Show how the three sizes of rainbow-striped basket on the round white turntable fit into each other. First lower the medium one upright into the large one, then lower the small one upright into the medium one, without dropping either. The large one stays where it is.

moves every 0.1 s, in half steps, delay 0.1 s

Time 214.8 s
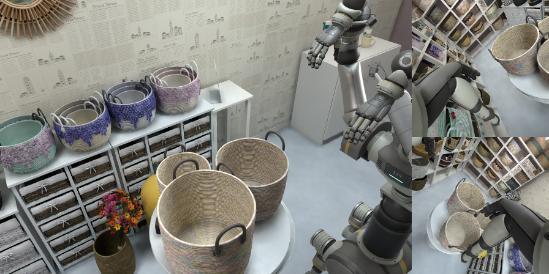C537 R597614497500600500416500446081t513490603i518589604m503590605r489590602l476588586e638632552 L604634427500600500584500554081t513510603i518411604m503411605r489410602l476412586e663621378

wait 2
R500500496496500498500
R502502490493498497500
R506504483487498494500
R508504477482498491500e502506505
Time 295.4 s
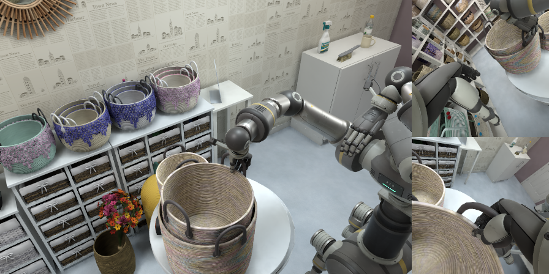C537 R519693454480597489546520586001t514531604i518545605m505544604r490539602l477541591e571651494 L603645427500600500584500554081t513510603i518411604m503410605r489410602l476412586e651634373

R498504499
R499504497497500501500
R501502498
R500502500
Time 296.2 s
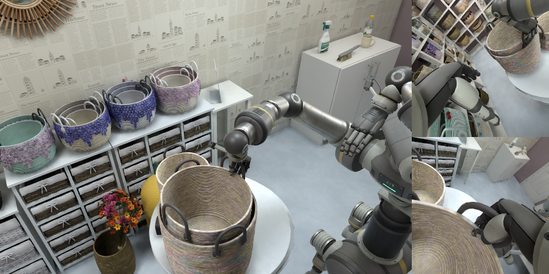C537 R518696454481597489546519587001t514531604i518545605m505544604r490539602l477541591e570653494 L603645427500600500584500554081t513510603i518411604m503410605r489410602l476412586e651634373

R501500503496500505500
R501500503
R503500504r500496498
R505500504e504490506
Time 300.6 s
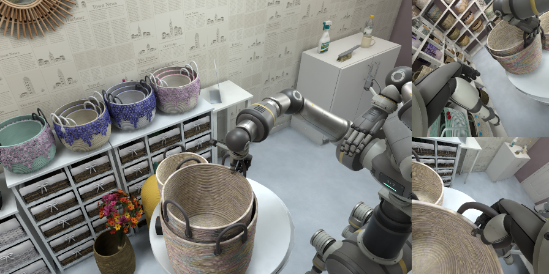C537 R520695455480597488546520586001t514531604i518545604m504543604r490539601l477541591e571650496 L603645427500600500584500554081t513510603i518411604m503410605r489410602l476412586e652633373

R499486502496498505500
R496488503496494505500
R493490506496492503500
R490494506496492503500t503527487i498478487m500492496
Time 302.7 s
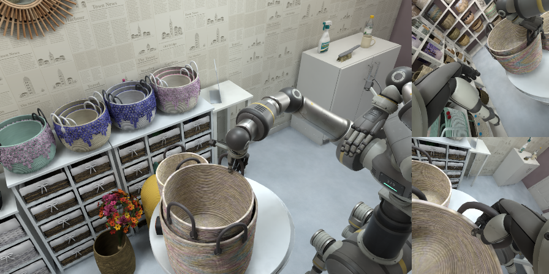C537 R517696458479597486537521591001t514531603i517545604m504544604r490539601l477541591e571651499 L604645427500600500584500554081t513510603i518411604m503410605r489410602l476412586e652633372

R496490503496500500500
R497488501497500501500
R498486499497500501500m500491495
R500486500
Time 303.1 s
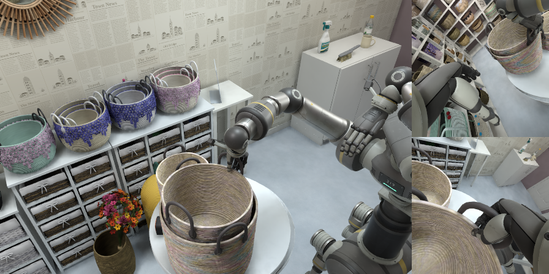C537 R517695458481597486537520591001t514531603i517546604m504544604r490539601l477541591e571651498 L603645427500600500584500554081t513510603i518411604m503410605r489410602l476412586e652633373

Rm501493496
R500494500496500503500t501526487m502497498
hold
Rm501493496
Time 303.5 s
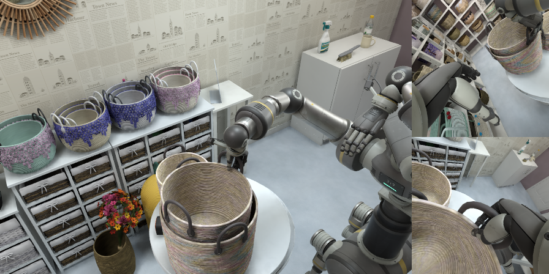C537 R516694458481597486537520591001t514531603i517546604m503544604r490539601l477541591e571650497 L604645427500600500584500554081t513510603i518411604m503410605r489410602l476412586e652633373

hold
hold
hold
R500498500m501494497
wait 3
R501496498496498503500
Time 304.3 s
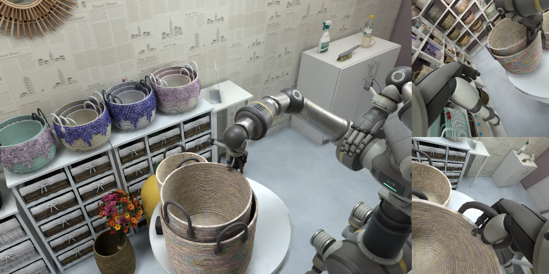C537 R516694458481597487537520591001t514531603i517546605m502543604r490539601l477541591e571651497 L604645427500600500584500554081t513510603i518411604m503410605r489410602l476412586e652633373

R501496498496496503500
R498496499496496503500
R498496499496496503500
R500496500496496503500
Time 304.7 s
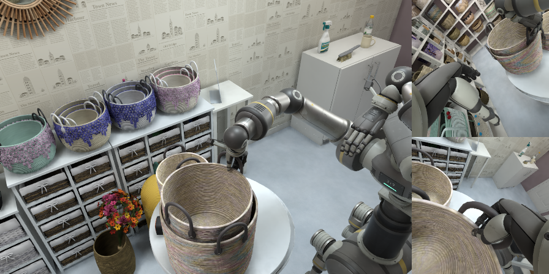C537 R516694458482597486535519592001t514531603i517546605m502543604r490539601l477541591e571651497 L604645427500600500584500554081t513510603i518411604m503410605r489410602l476412586e652633373

R500498500496496503500
R500500500
R500504500
hold
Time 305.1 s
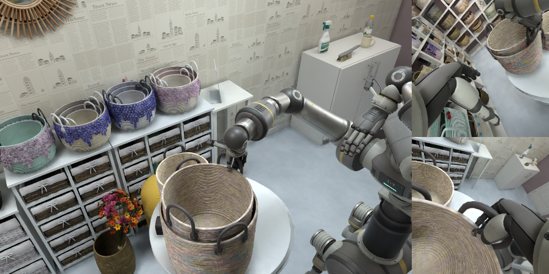C537 R516695458482597486533519593001t514531603i517546605m502544604r490539601l477541591e571651497 L604645427500600500584500554081t513510603i518411604m503410605r489410602l476412586e652633373

hold
hold
hold
R500498500
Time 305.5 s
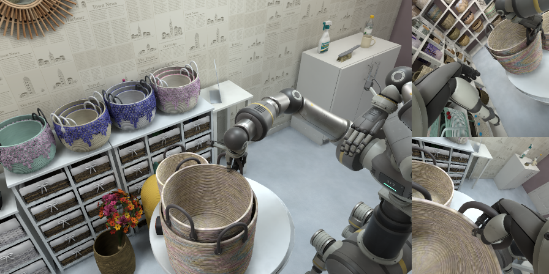C537 R516695458482597486533519593001t514531603i517546605m502543604r490539601l477541591e571651497 L604645427500600500584500554081t513510603i518411604m503410605r489410602l476412586e652633373

R500502500
R502504501496500505500
R502504501494500504500t500525488
R502502501
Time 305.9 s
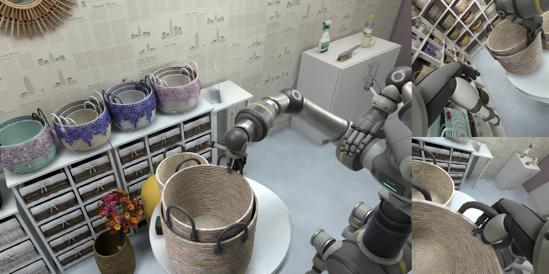C537 R516696458482597486533520592001t514531603i517546605m502543604r490539601l477541591e571651498 L604645427500600500584500554081t513510603i518411604m503410605r489410602l476412586e652633373

R502500501
R503498504
hold
hold
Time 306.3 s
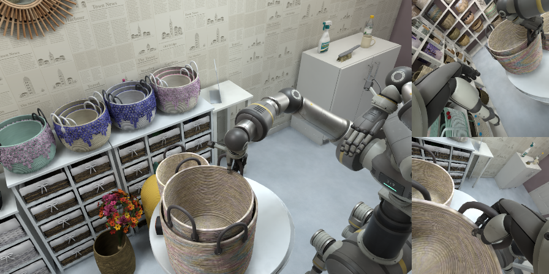C537 R516697458482597485533520592001t514531603i517546605m502543604r490539601l477541591e571651499 L603645427500600500584500554081t513510603i518411604m503410605r489410602l476412586e652633373

hold
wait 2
R502498501499500502500
hold
R500498500499502502500
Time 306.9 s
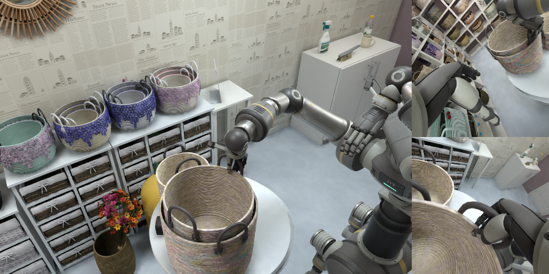C537 R516697458482597487533519593001t514531604i517546604m502543604r490539601l477541591e571651498 L604645427500600500584500554081t513510603i518411604m503410605r489410602l476412586e652633373

R500498500500502500500
hold
R500498500500500500500
hold
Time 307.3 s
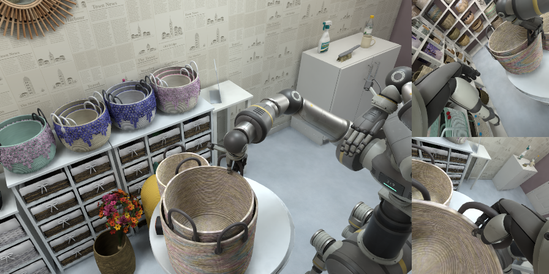C537 R516697458483598489534517593001t514531604i517546605m502543604r490539601l477541591e571651497 L603645427500600500584500554081t513510603i518411604m503410605r489410602l476412586e652633373

R500496500499500502500
R500498500500500500500
hold
R501500498500500500500
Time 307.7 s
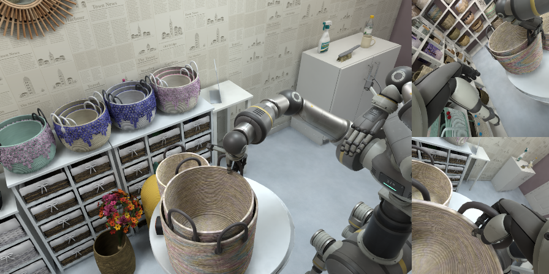C537 R516697458485598490534515593001t514531604i517545604m502543604r490539601l477541591e570652496 L604645427500600500584500554081t513510603i518411604m503410605r489410602l476412586e652633373

hold
hold
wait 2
R500500500
R500502500t500526487m501495498
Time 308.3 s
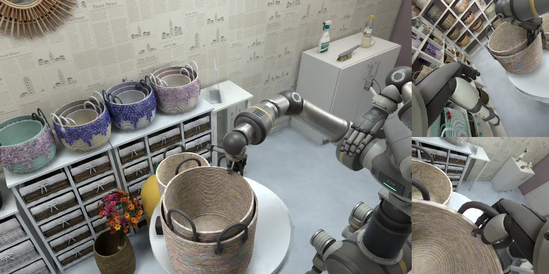C537 R516698458485598490534514593001t514531604i517545604m502543604r490538601l477541591e570652495 L604645427500600500584500554081t513510603i518411604m503410605r489410602l476412586e652633372

R500504500
hold
R500504500500500500500
hold
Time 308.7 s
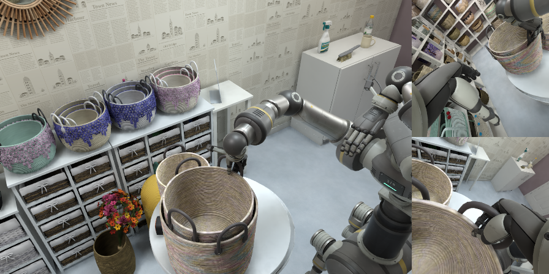C537 R516698458485598490534514593001t514531604i517545604m502543604r490538601l477541591e570652495 L604645427500600500584500554081t513510603i518411604m503410605r489410602l476412586e652633373

hold
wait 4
R497500501
R494500499500498500500
R492502498500496500500
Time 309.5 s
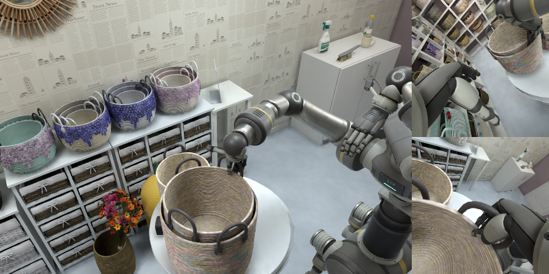C537 R516698458485598491534514593001t513531604i517545604m502543604r490538601l477541591e570652495 L604645427500600500584500554081t513510603i518411604m503410605r489410602l476412586e652633372

R488502497500494500500
R487502494499492502500e493508492
R486500493499492502500e491512491 Le498504499
R489500495500492500500e489510490
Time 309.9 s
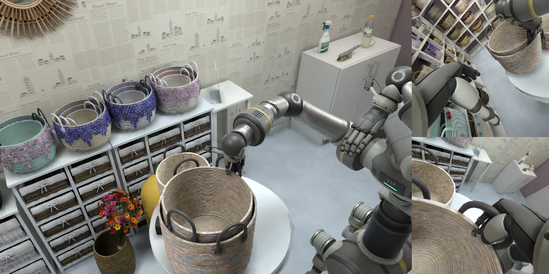C537 R514699458485598490530514594001t514531604i517545604m502543604r490538601l477541591e570653494 L604645427500600500584500554081t513510603i518411604m503410605r489410602l476412586e652633372

R489502495500494500500
R490498498497494501500
R498496504499494502500
Rt500527486i499479488r501497498
